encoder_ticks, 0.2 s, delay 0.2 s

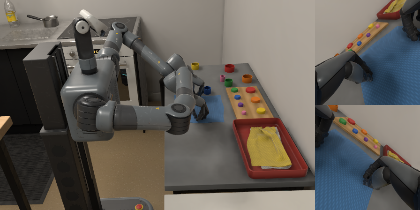R joints 80 17 -70 90 -137 93 -89, 481 148 17, 1 0 -100, 100 -10 1, 6, tips 17 40 124, 24 57 125, 6 69 125, -13 48 121. L joints 9 106 -32 133 51 -36 60, 498 330 18, 1 0 -100, -100 9 -1, 0, tips 16 -37 125, 24 -49 124, 6 -48 125, -13 -48 121. Torso joints 543. Base. Camera 353 -1098 829, -4 86 -51, 100 1 -7
2960,2241,1252,3073,491,3112,1032,6,17,40,124,24,57,125,6,69,125,-13,48,121,2152,3256,1688,3561,2623,1634,2730,0,16,-37,125,24,-49,124,6,-48,125,-13,-48,121,543,0,0,2048

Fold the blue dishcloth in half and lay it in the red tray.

2959,2240,1250,3070,493,3111,1029,0,19,58,117,24,46,121,6,63,123,-14,56,121,2152,3247,1685,3557,2617,1632,2728,0,23,-82,101,22,-26,112,6,-35,117,-12,-48,121,543,0,0,2048
